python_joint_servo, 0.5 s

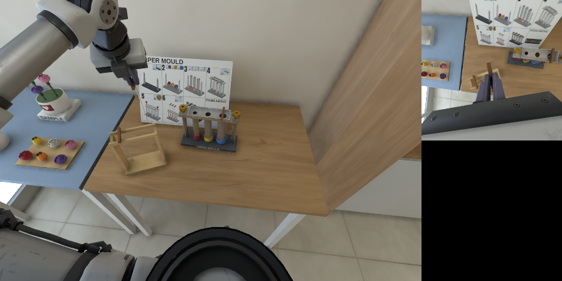R joints -90 104 69 107 85 85 -39, 695 268 1158, 40 11 -91, 30 -95 1, 7. Torso joints 675. Base. Head 6 50. Camera 246 8 1462, 64 7 -77, 10 -99 0
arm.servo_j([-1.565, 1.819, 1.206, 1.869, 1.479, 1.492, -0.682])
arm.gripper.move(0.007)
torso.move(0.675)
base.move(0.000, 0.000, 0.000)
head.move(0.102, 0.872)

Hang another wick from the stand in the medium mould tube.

arm.servo_j([-1.295, 1.853, 1.254, 1.824, 1.477, 1.448, -0.687])
arm.gripper.move(0.004)
